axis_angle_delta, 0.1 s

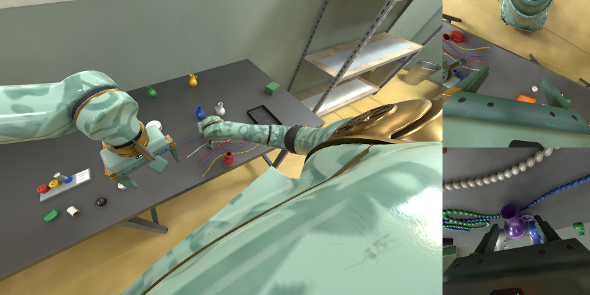R 542 -314 24, 63 -34 -70, 48 88 1, 74. L 348 -15 226, 0 0 -100, 0 100 0, 110. Camera 116 -45 577, 43 -35 -83, -63 -78 0

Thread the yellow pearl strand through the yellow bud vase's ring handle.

right position: 0.0 0.0 0.0; gripper: 3.4
left position: 0.0 0.0 0.0
